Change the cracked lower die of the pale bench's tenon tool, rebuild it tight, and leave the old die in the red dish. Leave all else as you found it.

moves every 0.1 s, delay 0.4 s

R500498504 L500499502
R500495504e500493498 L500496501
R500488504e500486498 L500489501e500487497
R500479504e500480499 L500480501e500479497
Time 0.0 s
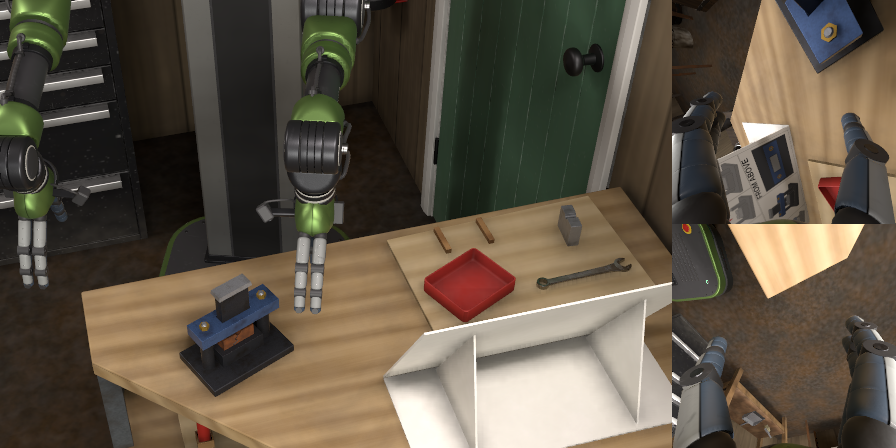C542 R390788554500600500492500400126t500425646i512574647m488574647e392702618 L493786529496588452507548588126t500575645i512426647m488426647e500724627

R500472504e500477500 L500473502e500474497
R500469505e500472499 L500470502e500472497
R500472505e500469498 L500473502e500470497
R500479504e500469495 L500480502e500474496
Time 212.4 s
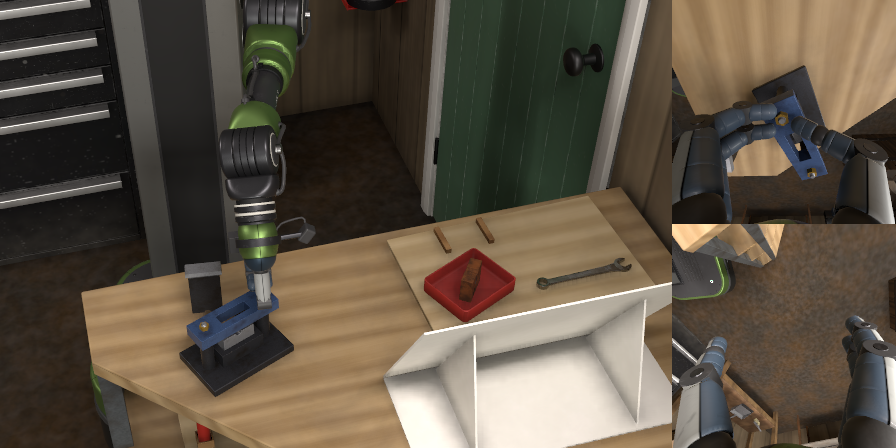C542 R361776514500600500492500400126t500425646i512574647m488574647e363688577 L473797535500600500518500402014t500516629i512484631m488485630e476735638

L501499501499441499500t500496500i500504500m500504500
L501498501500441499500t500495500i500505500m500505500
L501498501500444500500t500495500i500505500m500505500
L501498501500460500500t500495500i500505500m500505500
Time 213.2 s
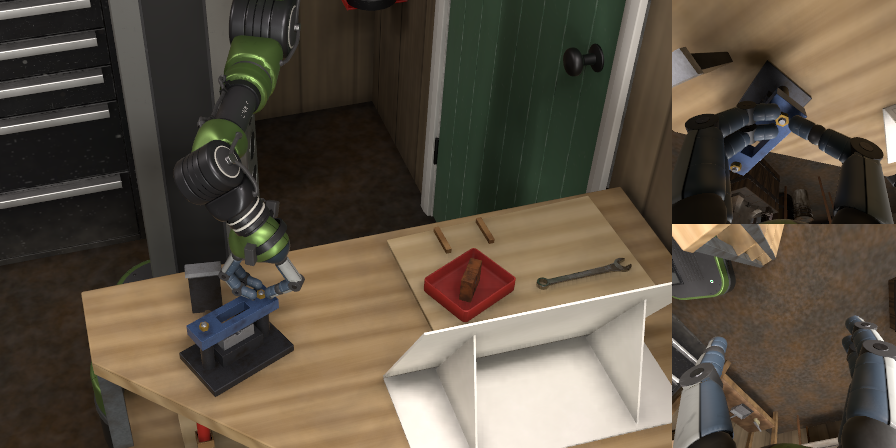C542 R361776514500600500492500400126t500425646i512574647m488574647e363688577 L474797535500600499599500485006t500512629i512489631m488489630e472732623

L500503501501504500500
L500503501500520500500i500502498
L500503500500538500500t500498499
L500502500500552500500
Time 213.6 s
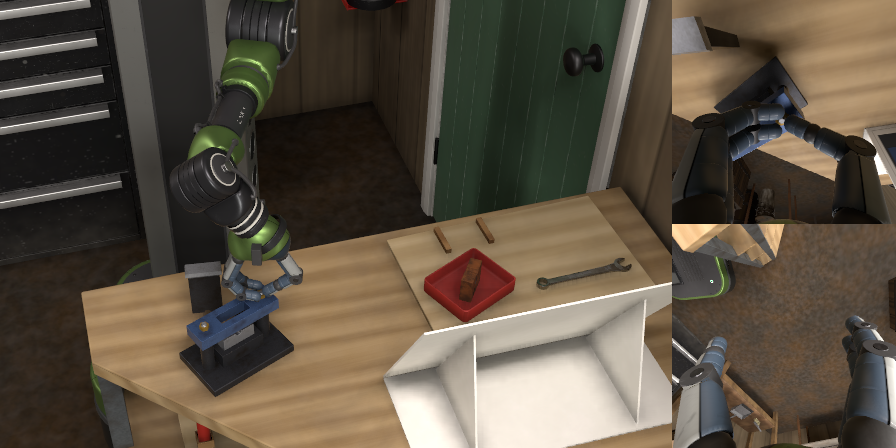C542 R361776514500600500492500400126t500425646i512574647m488574647e363688578 L474796535500600499600500497001t500509630i512492631m488491631e472731621

L500502500500558500500
L499502500500560500500t500497499i500504498m500503499
L499502501499560499500
L499502501499560500500t500496498i500505497m500504498
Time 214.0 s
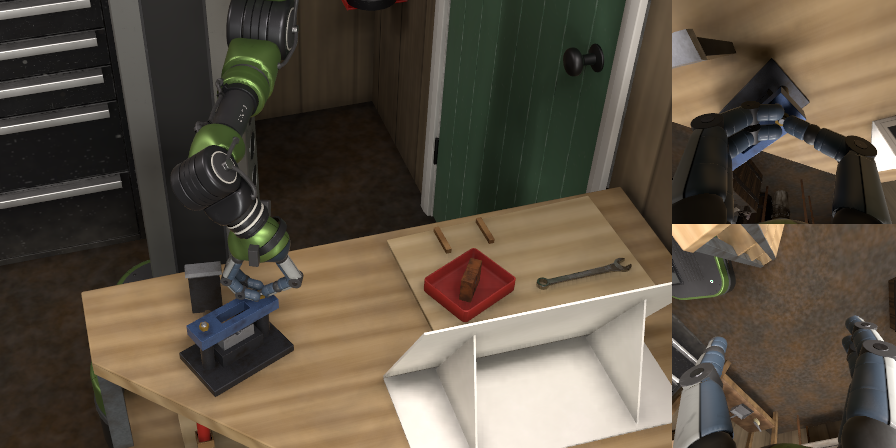C542 R361776514500600500492500400126t500425646i512574647m488574647e363688577 L474797535500600500596500472000t500508628i512491631m488492630e473733626

L499502501498556500500t500497499i500504498m500503499
L500500501498540500500t500499500i500501500m500501500
L500499501498518500500t500501500i500499500m500499500
L500499501499488500500t500503500i500498500m500497500
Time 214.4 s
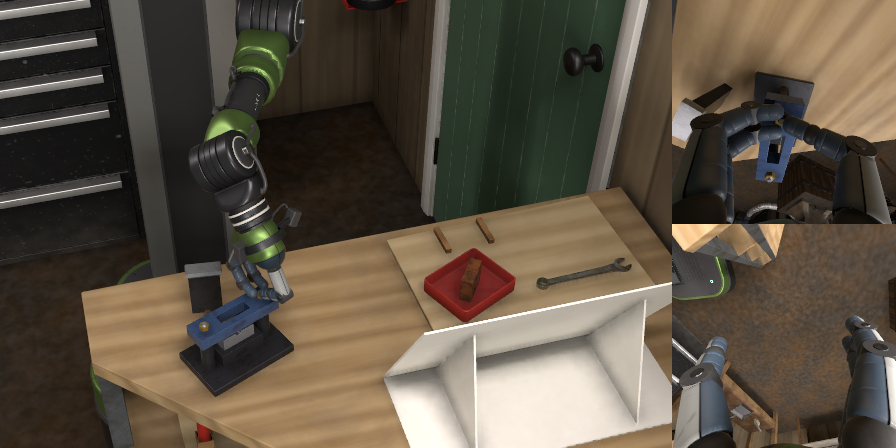C542 R361776515500600500492500400126t500425646i512574647m488574647e363688577 L473797535500600501556501417000t500508627i512491631m488492630e475735636

L501499501500463500500t500504500i500496500m500496500
L501499501500445500500t500505500i500495500m500495500
L501499501500435500500t500503502i500503500m500502500
L501498501499431499500t500503502i500505500m500505500
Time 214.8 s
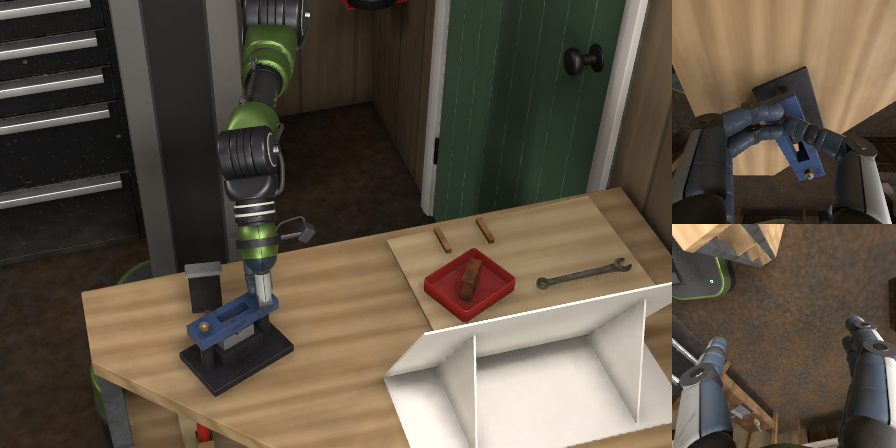C542 R361776514500600500492500400126t500425646i512574647m488574647e363688577 L473797535500600500519500402000t500508627i512491631m488492630e476735638

L501498501499432499500m500505500
L501498500500449499500i500505500m500499500
L501499501500471499500t500497499i500502499m500502499
L500500501t500495498i500502498m500503498
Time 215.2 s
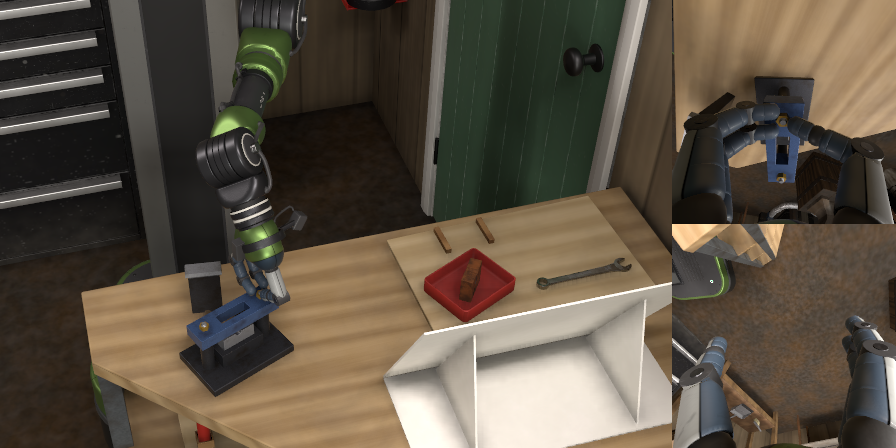C542 R361776514500600500492500400126t500425646i512574647m488574647e363688577 L473797535499600500573501432006t500513628i512489631m488489630e474734631

L500502501i500503498m500504498
Lt500496498i500503498m500505498
L501502500500502500500i500504498m500505498
L501502500500519500500t500497499
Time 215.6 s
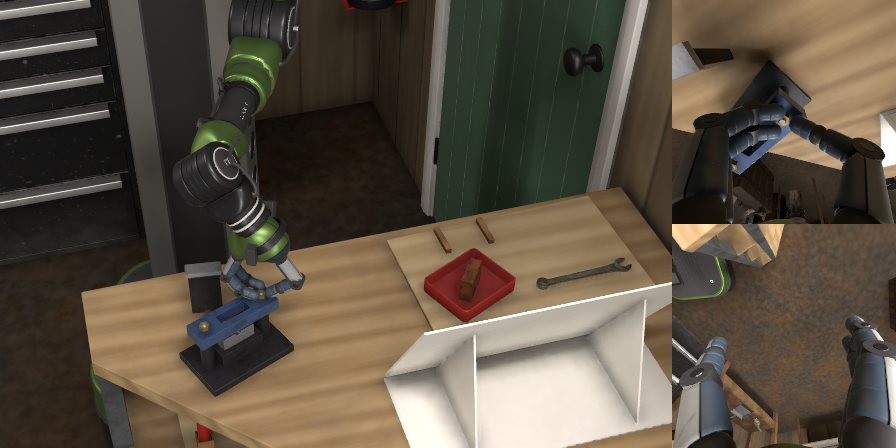C542 R361776514500600500492500400126t500425646i512574647m488574647e363688578 L474797535500600499598500479003t500513629i512493631m488491631e472732624

L501502500501541500500
L501502500501558500500m500505498
L500502500500566500500t500497499
L500502500499568500500
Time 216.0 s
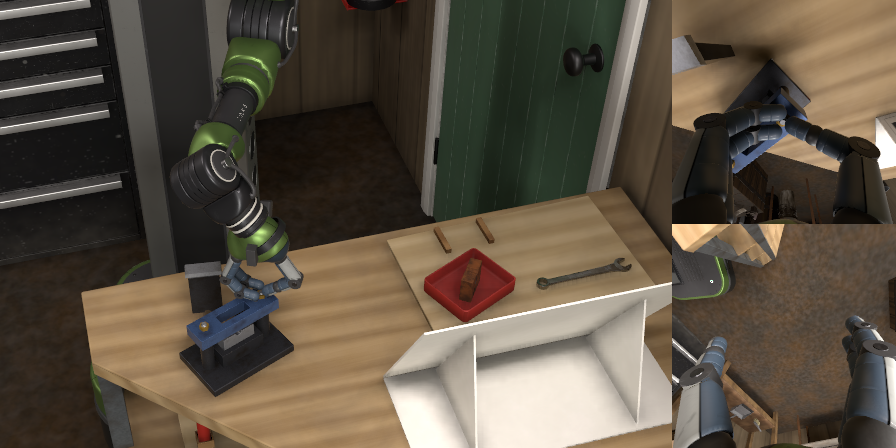C542 R361776515500600500492500400126t500425646i512574647m488574647e363688577 L473797535500600499598499479000t500509627i512493630m488492630e472732625

L500502500499567500500t500496498i500505497m500506497
L500501499498552500500t500498500i500503499m500503499
L500499499498531500500t500501500i500499500m500499500
L500498500t500502500i500498500m500498500
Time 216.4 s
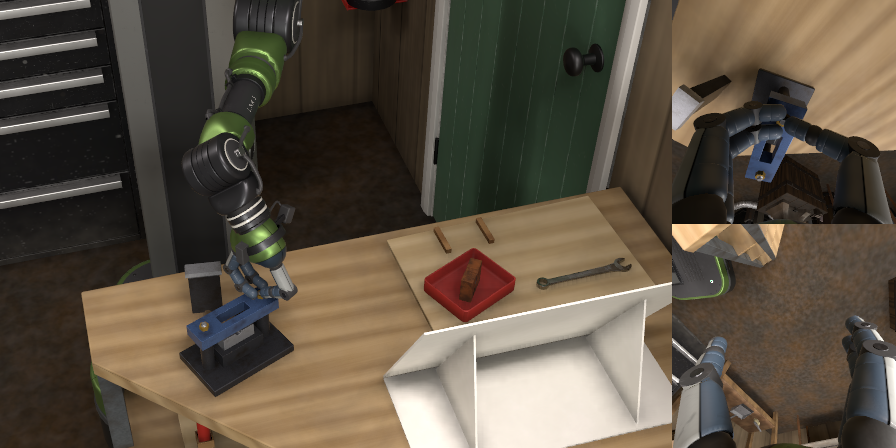C542 R361776515500600500492500400126t500425646i512574647m488574647e363688577 L473797535500600501566501425000t500509626i512493630m488492630e475735635

Lt500504500i500497500m500497500
Lt500505501i500496500m500496500
Lt500505501i500492500m500494500
Lt500503502i500494500
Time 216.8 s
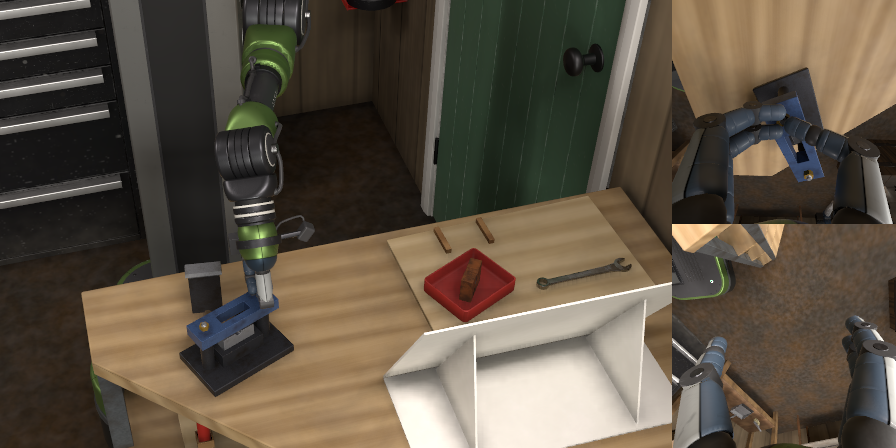C542 R361776515500600500492500400126t500425646i512574647m488574647e363688577 L473797535500600500518500402000t500509626i512493630m488492631e476735639

L500499501t500502502m500496500
L500499501500495500500t500502502
L500500501500477500500
L500500501500458500500
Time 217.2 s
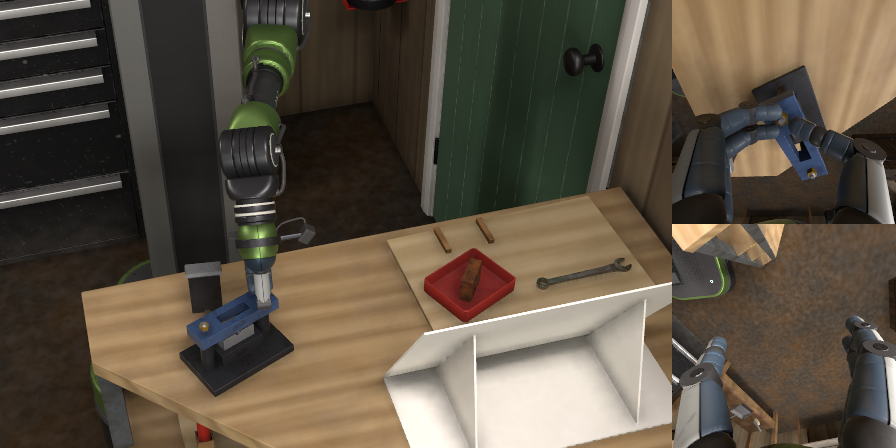C542 R361776514500600500492500400126t500425646i512574647m488574647e363688577 L473797535500600500516500401011t500515627i512486630m488487631e476735639

L501499501500444500500
L501499500500438500500
L501498500499435499500
L501499501500435499500
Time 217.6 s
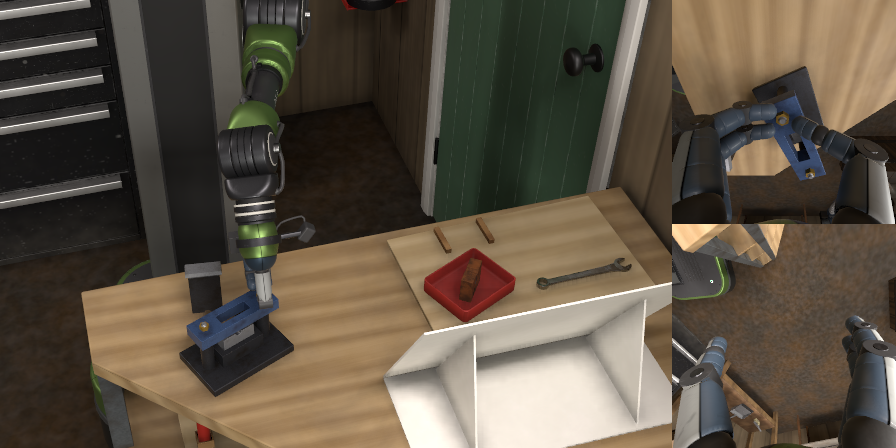C542 R361776514500600500492500400126t500425646i512574647m488574647e363688577 L473797535500600500529500404015t500517629i512484630m488484631e476735638

L501498501500435499500
L501499502500436500500t500495500i500505500m500505500
L500498502500436500500
L500499503501440500500t500495500i500505500m500505500
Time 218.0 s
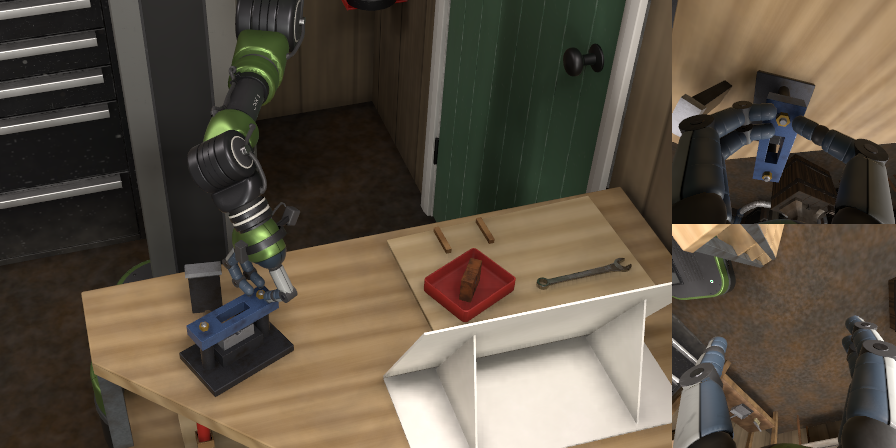C542 R361776514500600500492500400126t500425646i512574647m488574647e363688577 L473797535499600500585501447015t500517629i512484630m488484631e473733628

L500498502501458500500t500495500i500505500m500505500
L500499502t500499500i500505500m500505500
L500501502501493500500t500501500i500505500m500505500
L500502501t500499499i500501499m500500499
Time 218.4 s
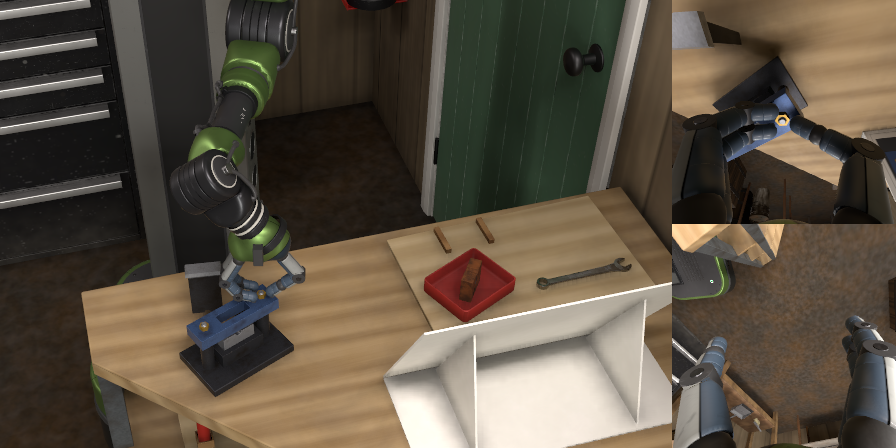C542 R361776514500600500492500400126t500425646i512574647m488574647e363688578 L473797535500600498598501519007t500513629i512488631m488488631e471729616

Lt500494497i500503497m500501498
L501502501501505500500t500490494i500505496m500504497
L501502501500523500500t500490494i500507496m500506497
L500502500500543500500t500493496i500507496
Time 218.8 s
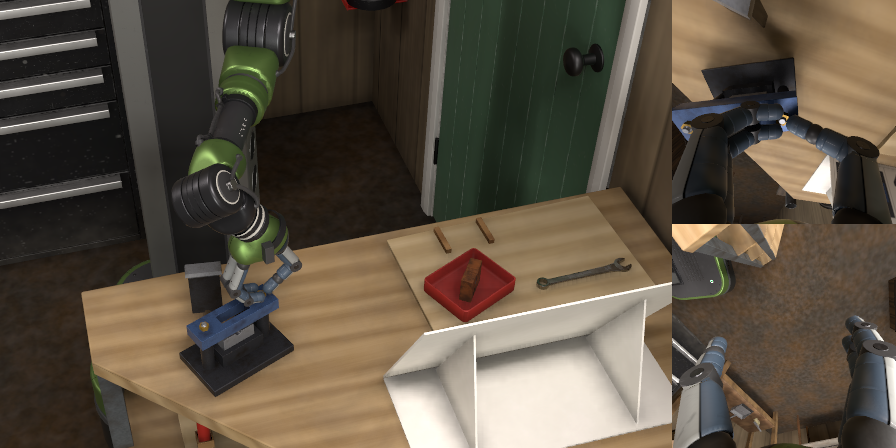C542 R361776514500600500492500400126t500425646i512574647m488574647e363688578 L473797535500600499589500545002t500512630i512492631m488493631e471728613

L500502500500558500500
L500502500500564500500t500492496i500508496
L500502500500565499500
L500502500499565499500
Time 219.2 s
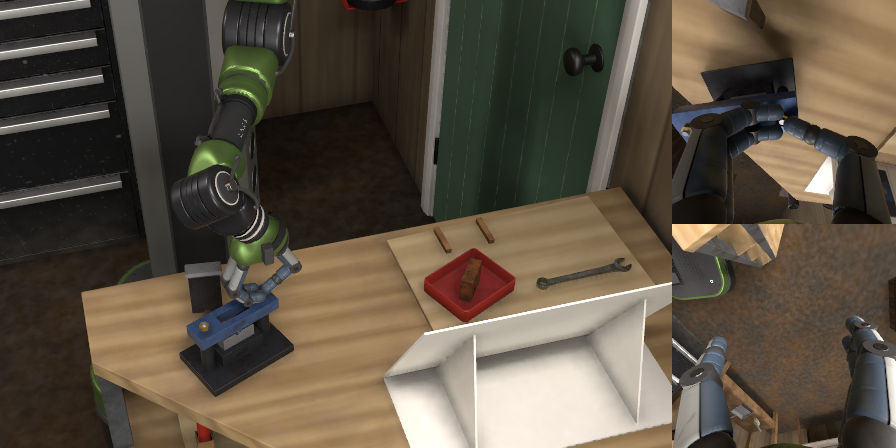C542 R361776514500600500492500400126t500425646i512574647m488574647e363688577 L474797535500600499594500533000t500508627i512491631m488492630e471729616

L499502500499565499500
L499502500499565500500
L499502501499566500500
L499501501499561500500t500495497i500506497m500505498
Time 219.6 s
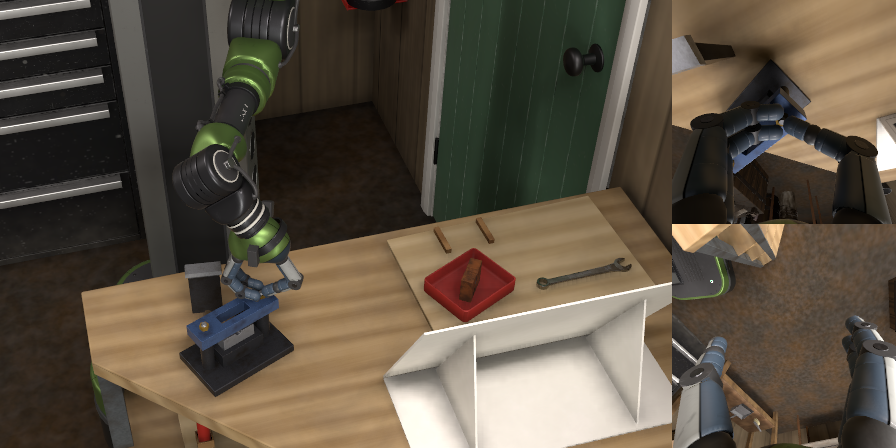C542 R361776515500600500492500400126t500425646i512574647m488574647e363688577 L474797535499600500593501463000t500508627i512491631m488492630e473733628

L499500501498542499500t500498499i500502499m500501499
L499498501t500501500i500499500m500499500
Lt500503500i500497500m500497500
Lt500504500i500496500m500496500
